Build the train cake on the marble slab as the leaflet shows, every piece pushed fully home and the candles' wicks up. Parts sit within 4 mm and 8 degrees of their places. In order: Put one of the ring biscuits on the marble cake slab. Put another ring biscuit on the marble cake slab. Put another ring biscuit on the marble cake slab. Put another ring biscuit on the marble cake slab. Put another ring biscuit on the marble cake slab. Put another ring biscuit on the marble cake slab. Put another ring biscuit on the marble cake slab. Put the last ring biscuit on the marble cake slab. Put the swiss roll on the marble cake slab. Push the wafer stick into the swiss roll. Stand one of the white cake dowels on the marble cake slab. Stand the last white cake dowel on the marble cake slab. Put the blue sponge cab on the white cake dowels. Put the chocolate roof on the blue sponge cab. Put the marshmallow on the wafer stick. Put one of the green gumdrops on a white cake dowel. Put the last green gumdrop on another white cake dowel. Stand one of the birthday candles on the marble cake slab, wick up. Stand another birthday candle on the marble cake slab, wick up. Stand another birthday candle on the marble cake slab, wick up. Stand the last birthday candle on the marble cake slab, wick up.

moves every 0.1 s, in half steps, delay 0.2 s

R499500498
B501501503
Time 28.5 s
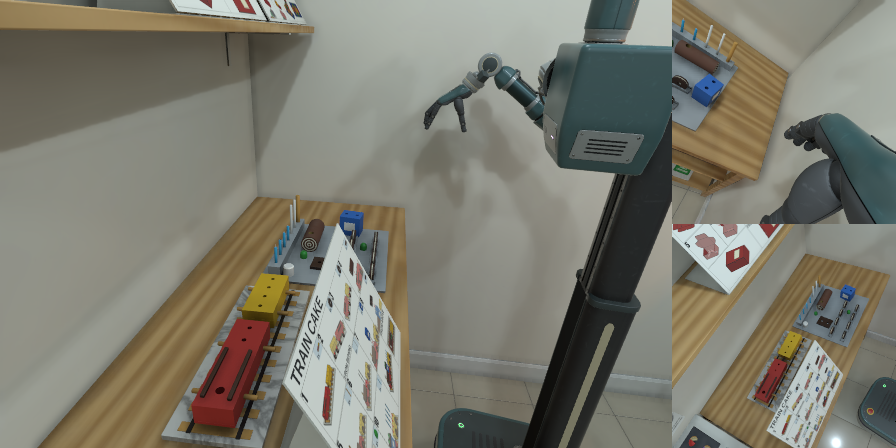C525 R594565582500600501404500528096t515488623i521606624m504606625r487607622l472604602e680561550

B503502512
R499498496 B507504525
B511506538
B515508550
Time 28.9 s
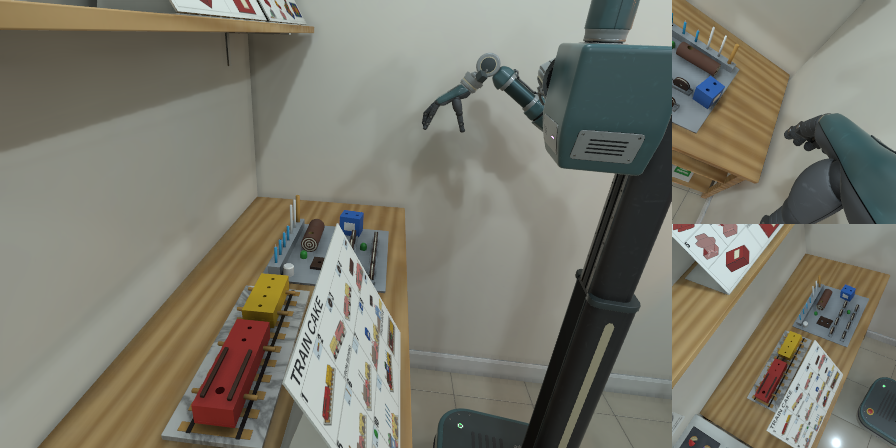C525 R590565581500600501403500525096t515488623i521606624m504606625r487607622l472604602e676561550

B517510560
B519512569
B520514575
B522514580
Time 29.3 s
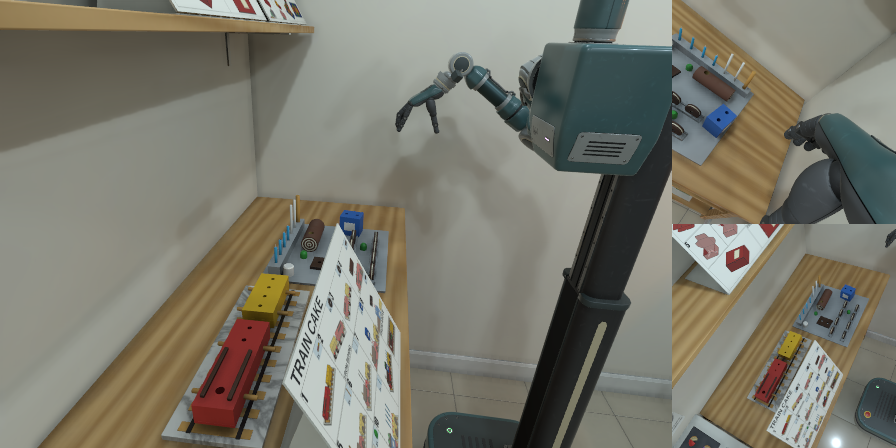C525 R561565569500600501400500510096t515488623i521606624m504606625r487607622l472604602e652561553

B523515582
B523515583
B522515581
B521513577
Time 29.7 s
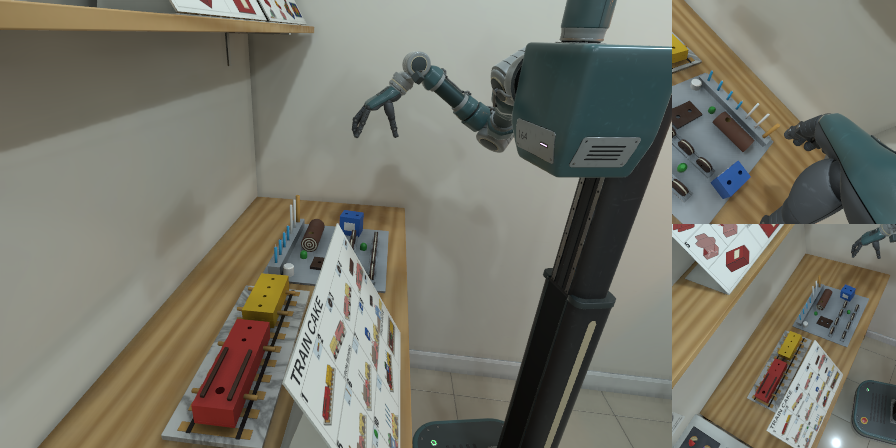C525 R526565545500600501401500487096t515488623i521606624m504606625r487607622l472604602e617561550

B519512571
B517511563
B515510554
B512507543
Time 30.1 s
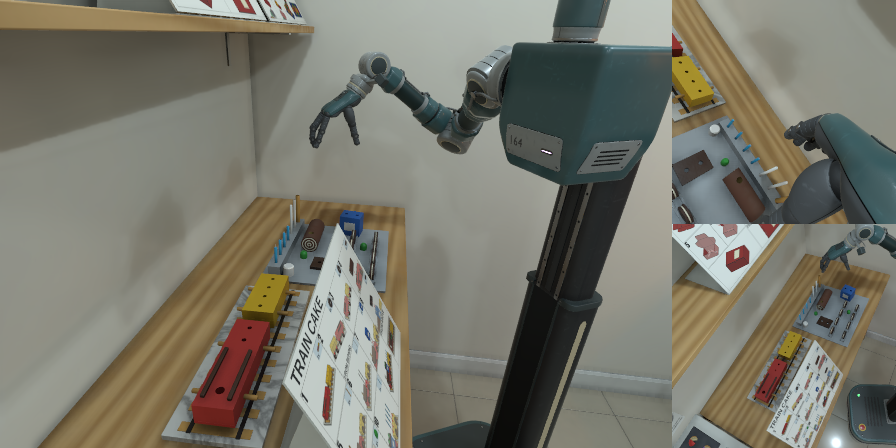C525 R499565516500600501406500467096t515488623i521606624m504606625r487607622l472604602e588561540

B509505531
B505503519
hold
hold
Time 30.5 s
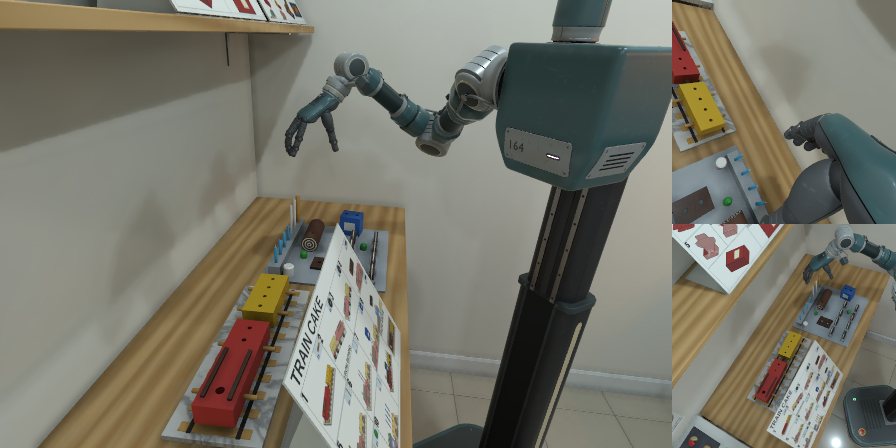C525 R489565501500600501409500458096t515488623i521606624m504606625r487607622l472604602e575561534

hold
hold
hold
hold
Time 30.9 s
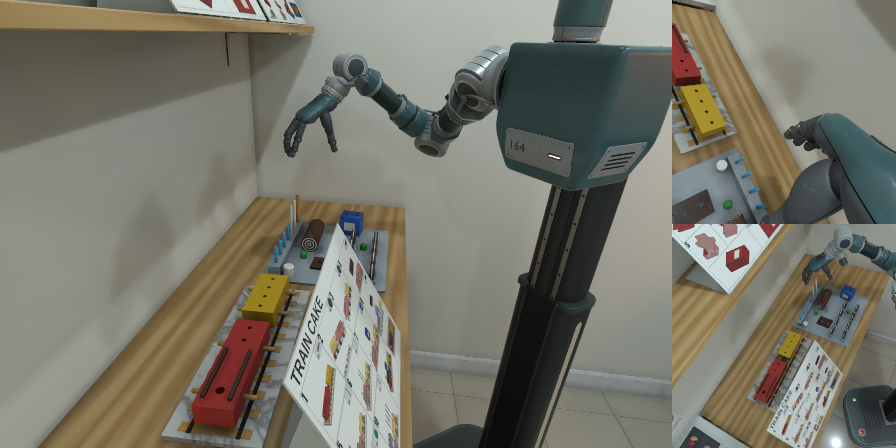C525 R489565501500600501409500458096t515488623i521606624m504606625r487607622l472604602e575561534

hold
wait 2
R501504498
R501514498e500516500
R501528498e500532500
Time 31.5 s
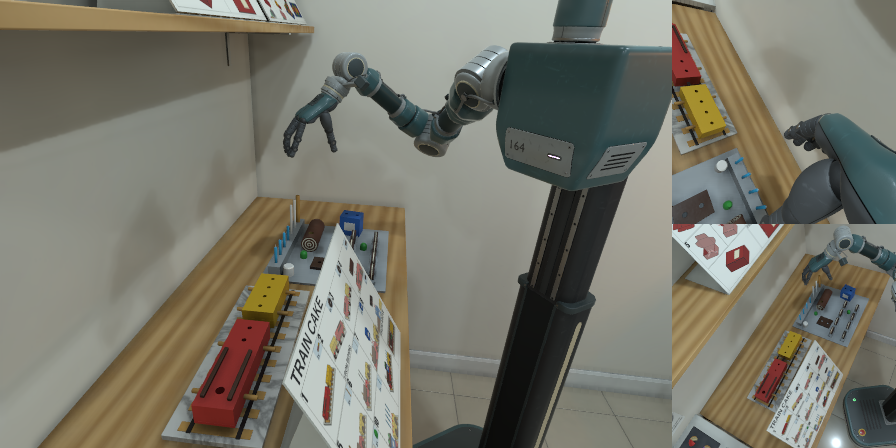C525 R489565501500600501409500458096t515488623i521606624m504606625r487607622l472604602e575561534

R503542499e500544500
R501550498e504548497
R502552496e505548498
R502548496e504546497
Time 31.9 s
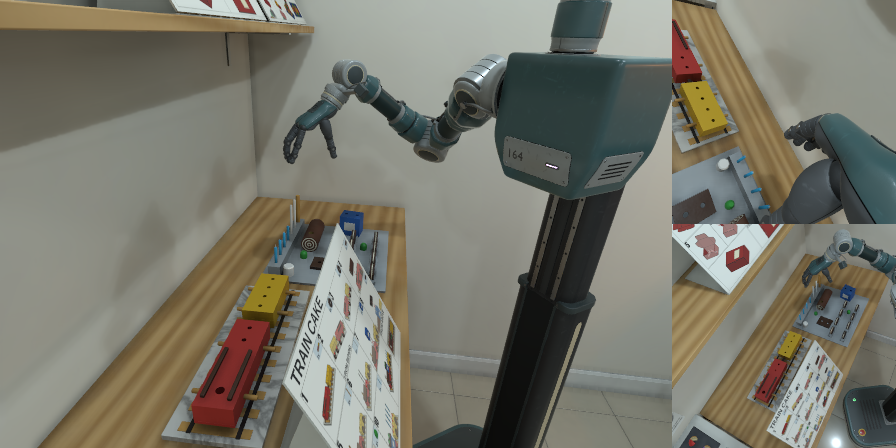C525 R489572501500600501409500458096t515488623i521606624m504606625r487607622l472604602e575569533

R504542497e502544501
R503544499e500546500
R501544498e500546500
R501544498e500546500
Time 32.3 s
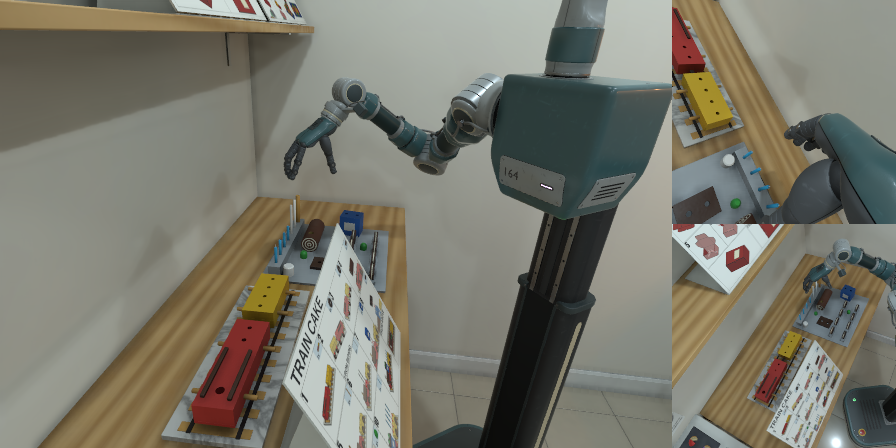C525 R489581501500600501409500458096t515488623i521606624m504606625r487607622l472604602e576578533

R501544498e500546500
R501544498e500546500
R501544498e500544500
R501544498e500544500
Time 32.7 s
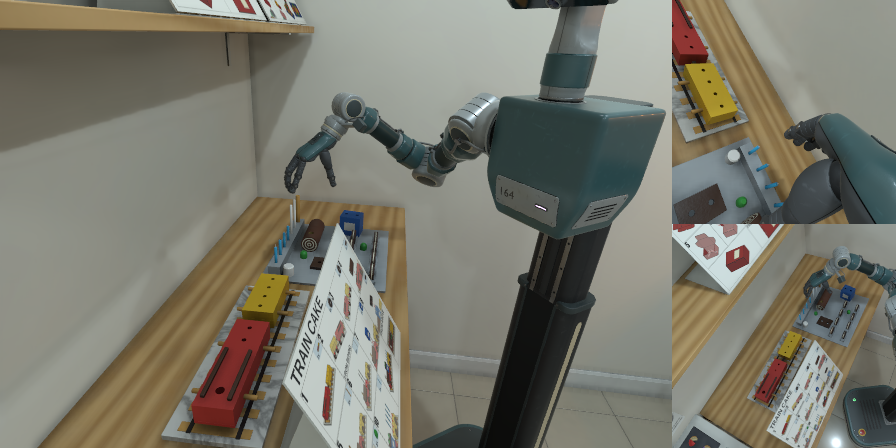C525 R489591501500600501409500458096t515488623i521606624m504606625r487607622l472604602e576588533

R501544498e500546500
R501540498e498546499
R503532499e495540502
R503520499e495528502
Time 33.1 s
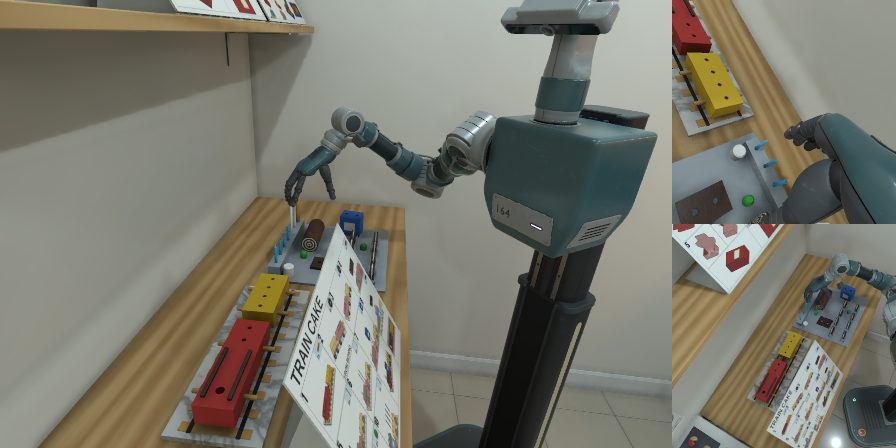C525 R489600501500600501409500458096t515488623i521606624m504606625r487607622l472604602e576597533

hold
R502500496
hold
hold
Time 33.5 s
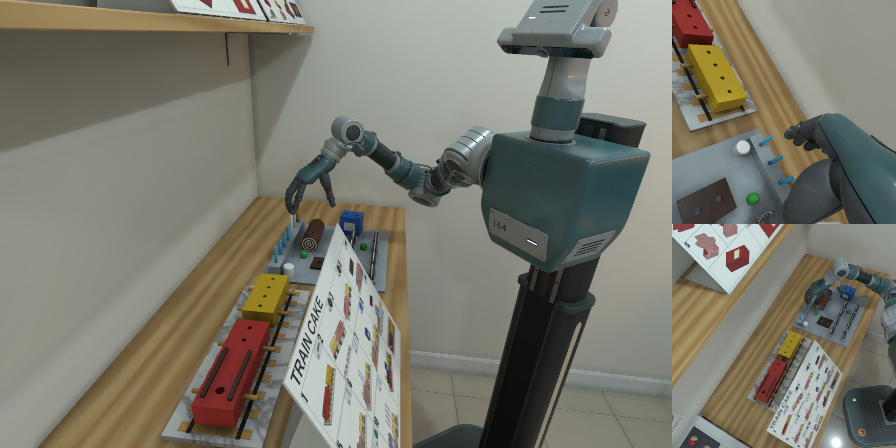C525 R489604501500600501409500458096t515488623i521606624m504606625r487607622l472604602e575600534

R501500498
hold
E487500
E465500
E445500
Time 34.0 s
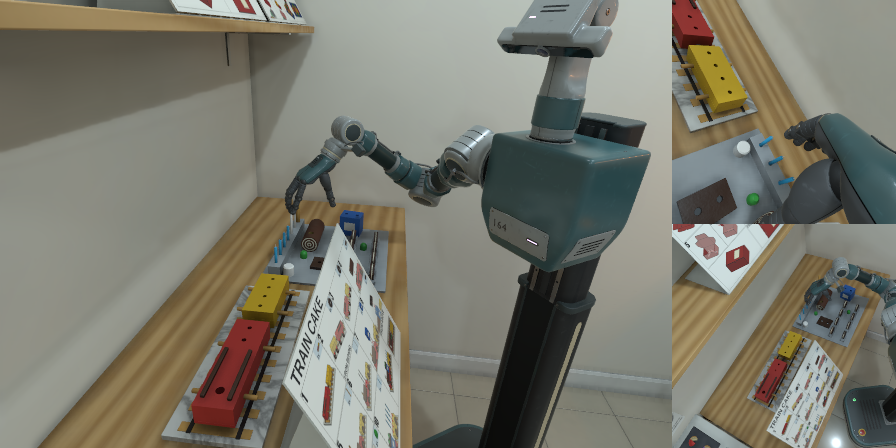C525 R489604501500600501409500458096t515488623i521606624m504606625r487607622l472604602e575600534

E442500
hold
hold
hold
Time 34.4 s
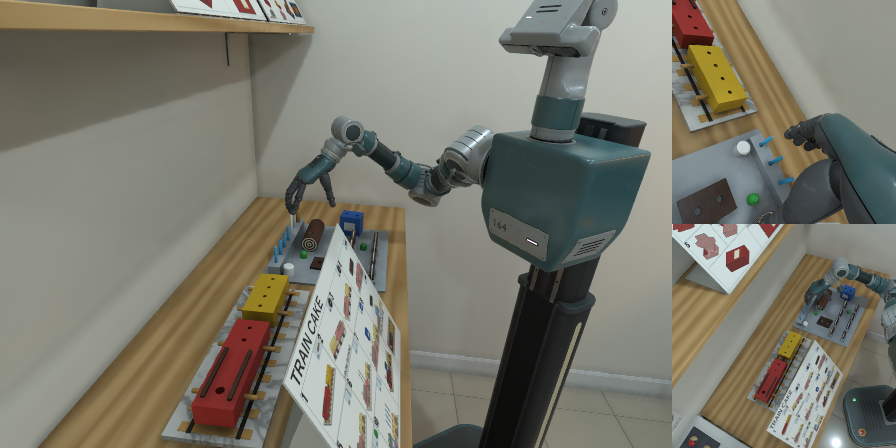C525 R489604501500600501409500458096t515488623i521606624m504606625r487607622l472604602e575600534

hold
hold
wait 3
Re487526483
Re474546468
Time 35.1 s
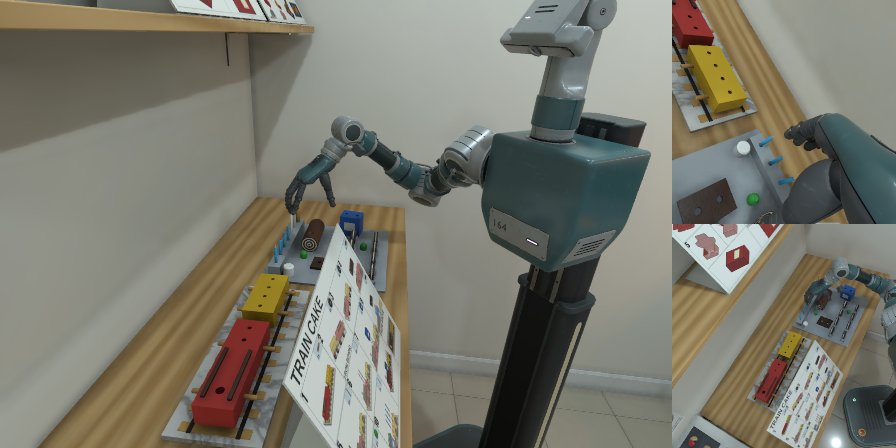C525 R489604501500600501409500458096t515488623i521606624m504606625r487607622l472604602e575600534

Re468554458
Re466548458
Re465546455
Re461542452
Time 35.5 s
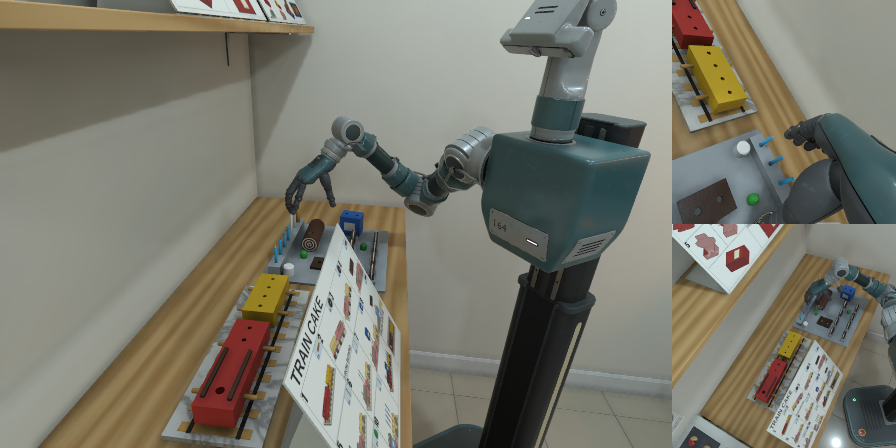C525 R489604501500600500409500458096t515488623i521606624m504606625r487607622l472604602e569610526

R500498498e460540450
Re468528460
hold
hold
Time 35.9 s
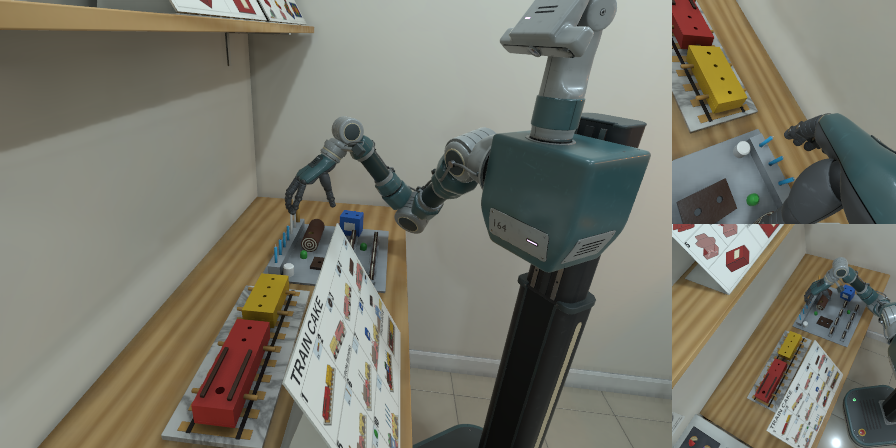C525 R489604501500600500409500458096t515488623i521606624m504606625r487607622l472604602e562618517

hold
hold
Ri501500500r500494501l500499500
Ri502500500m501500500r500467498l502482507
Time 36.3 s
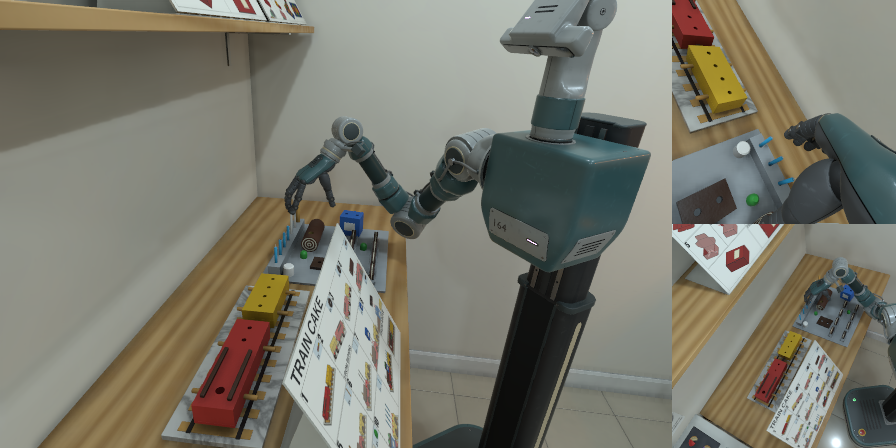C525 R489604501500600500409500458096t515488623i521606624m504606625r487607622l472604602e561618516

Rm502500500r502439474l505451500
Ri502500500m502500500r502446453l507438474
Rr504472453l505458454
Rl503486462
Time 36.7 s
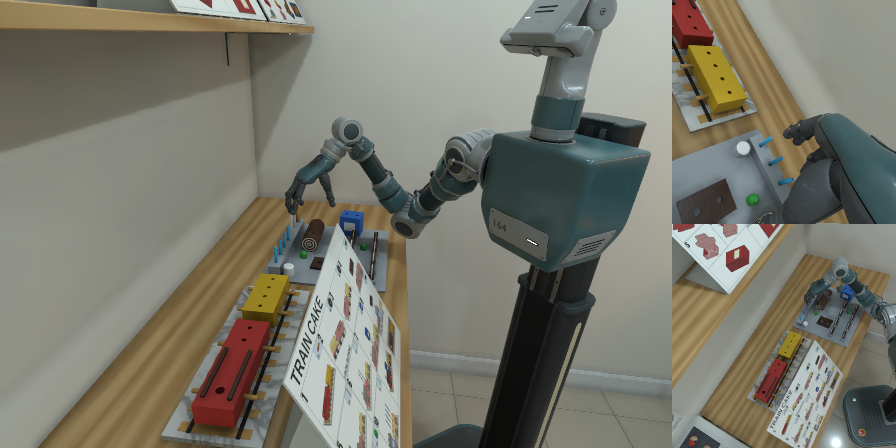C525 R489604501500600500409500458096t515488623i523605624m506606625r489546596l476552600e561618516

Rr500499492l500501483
Rr500500498l500501494
R507504508503496503500t500505501i500492501m500495500r500501496l501500496
R519510525507488504500t500510501i500486501m500489500l501500498e536496514
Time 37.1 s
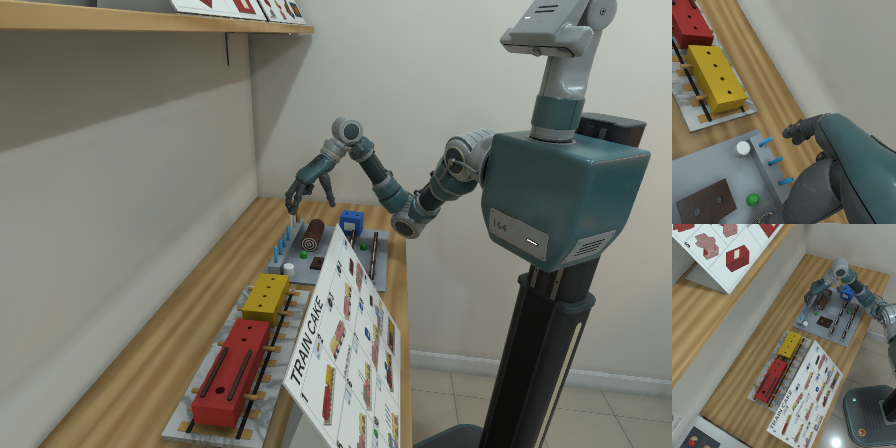C525 R489604501500600500409500458096t515488623i524605624m506606625r490540570l478539562e561618516

R533520544513478507500t500511501i500486500m500488500r500500497e569488530
R545528563516468510500t500513500i500489500m500488500e599476543
R553534575517464514500t500511500i500495500m500490500e608478532
R555534582519462517500t500505500i500497500m500495500e594492509
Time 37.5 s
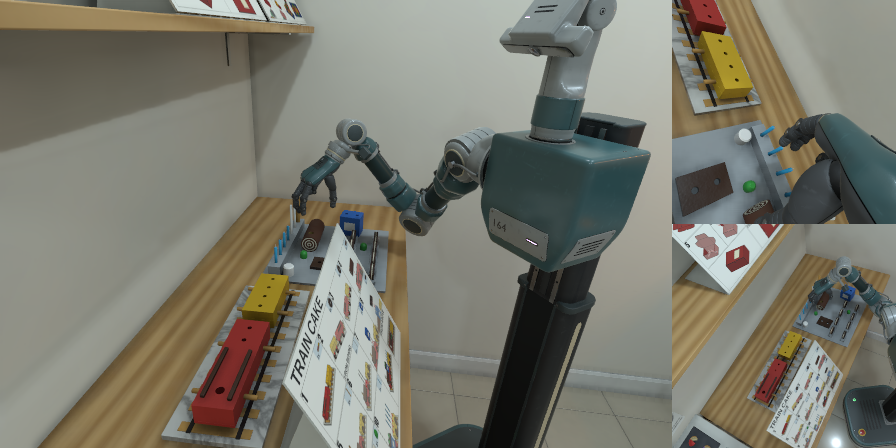C525 R494608509495600508416500445075t515501624i524589625m506593625r490540566l479539560e573616521

R555536582519462516500t500503500m500499500
R554536580516460518500t500508500i500495500m500497500r500500499l500500499
R554538582516460518500t500502500i500499500m500499500r500501500
R553538584516460520500t500499500i500501500m500499500r500500501l501500500
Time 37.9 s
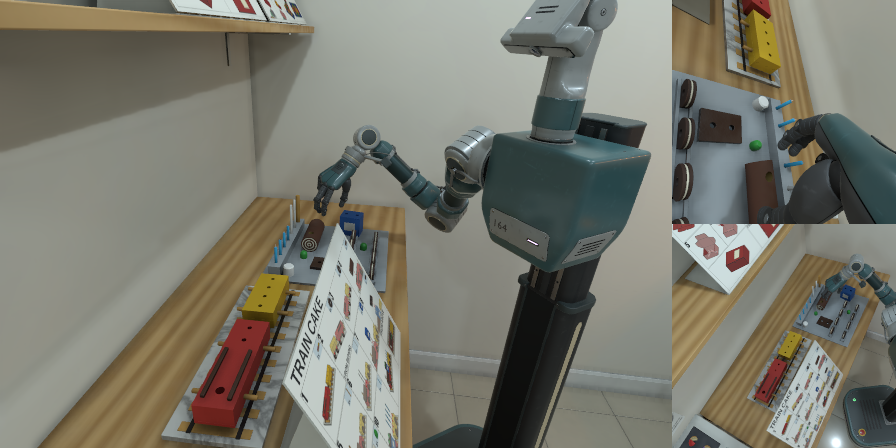C525 R505615527480597517434499425063t515509624i524585625m506587625r490540566l479539560e590615521

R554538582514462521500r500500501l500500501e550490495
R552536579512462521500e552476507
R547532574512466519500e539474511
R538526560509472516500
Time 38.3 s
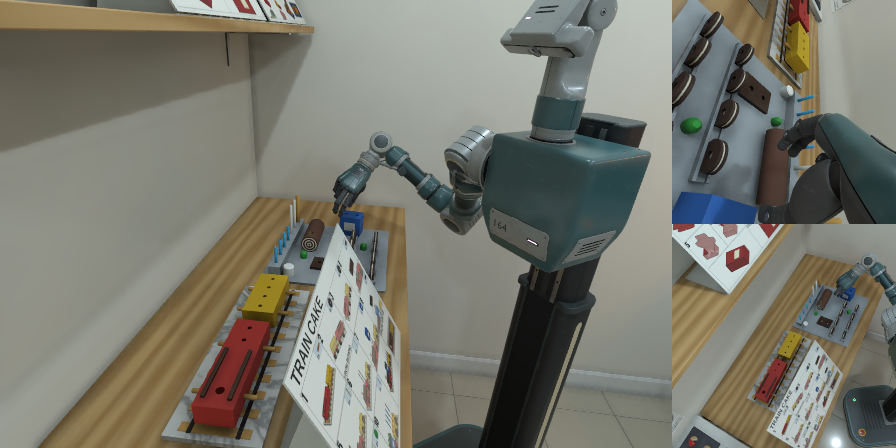C525 R515622544462591517457499410063t515508624i524586625m506586625r490540567l479539560e601614519

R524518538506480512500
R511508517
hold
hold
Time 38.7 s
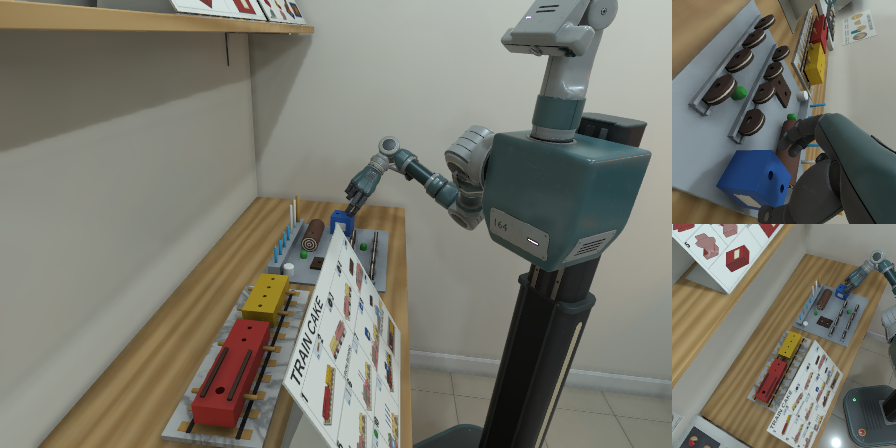C525 R521626553451586514471500404063t515508624i524586625m506586625r490540567l478539560e604612520

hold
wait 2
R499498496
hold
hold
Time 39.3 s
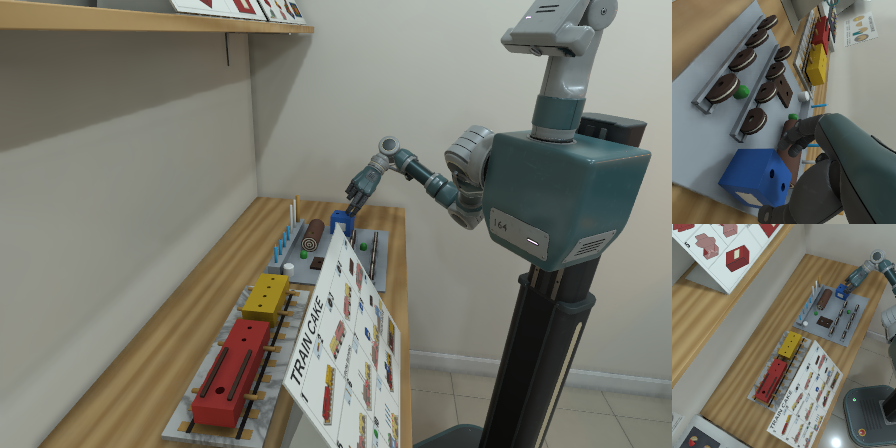C525 R521626553452586515471500404063t515508624i524586625m506586625r490540567l478539560e604612520

hold
R482502496
R466504497
R458504497500498498500
R464502498
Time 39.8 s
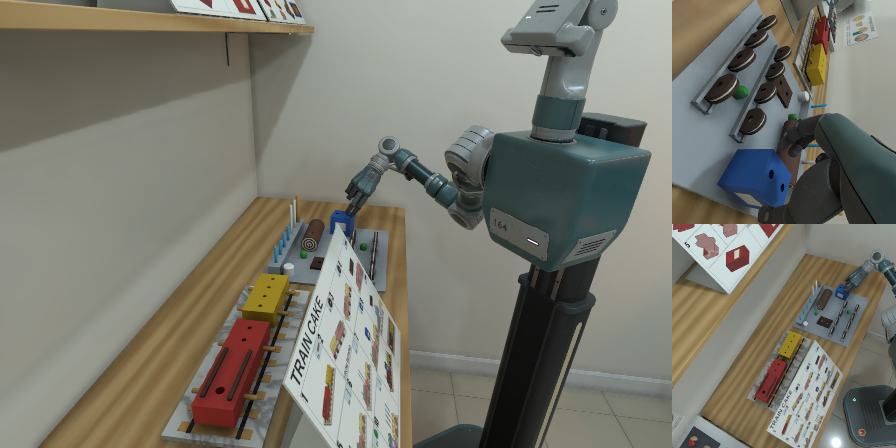C525 R519626553452586515471500404063t515508624i524586625m506586625r490540567l478539560e602612521

R478500497
hold
hold
hold
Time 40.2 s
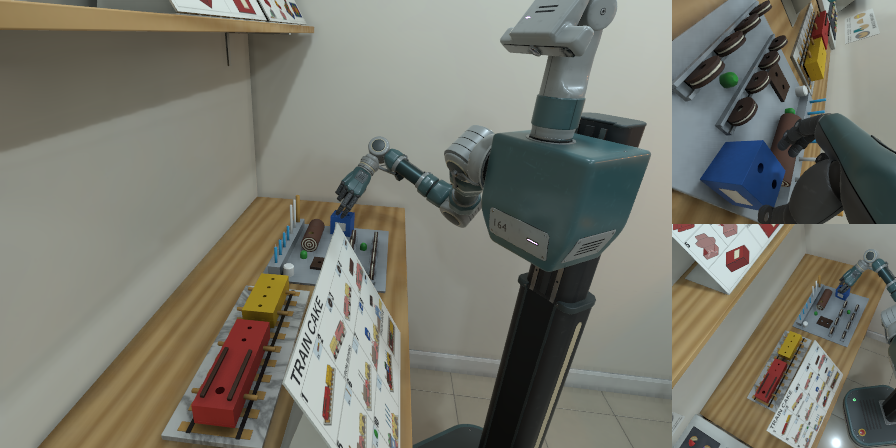C525 R512627553453587514471500404063t515508624i524586625m506586625r490540567l478539560e598611523

hold
R498514500
R500530500
R500538498
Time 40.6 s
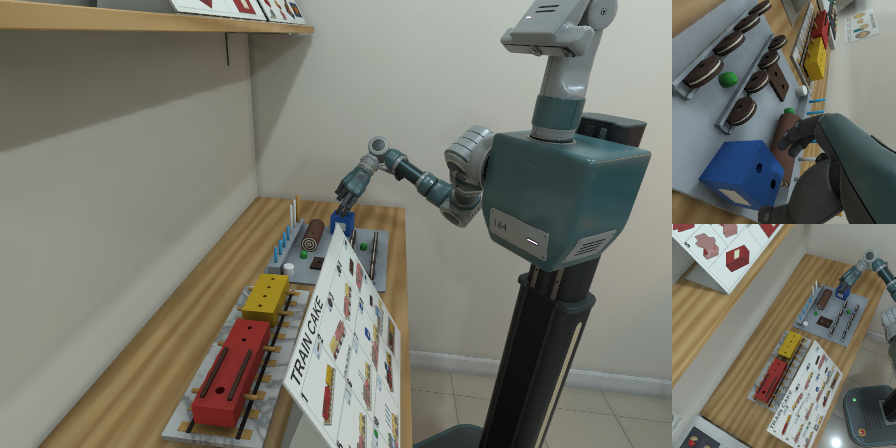C525 R513627553452587515471500404063t515508624i524586625m506586625r490540567l478539560e598611523

R501532496
R498520498
hold
hold
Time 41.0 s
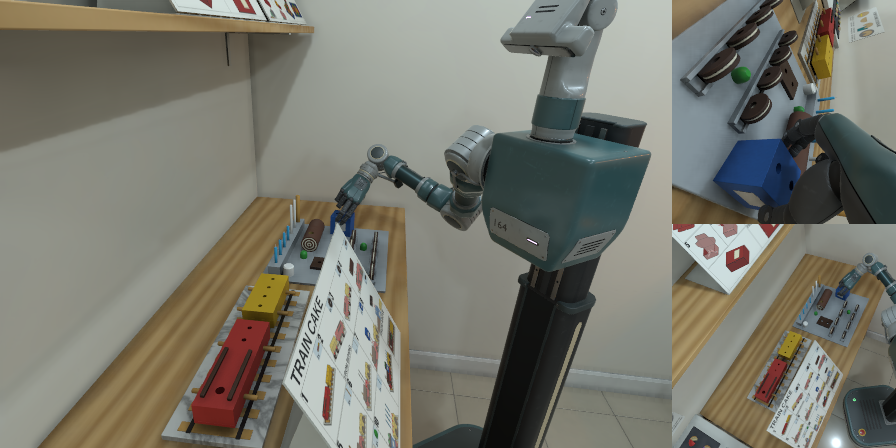C525 R513634553452587514471500404063t515508624i524586625m506586625r490540567l478539560e599613521

hold
Rt500505500i500495500m500495500
hold
Rt500505500i500495500m500495500
Rt500504500i500495500m500495500
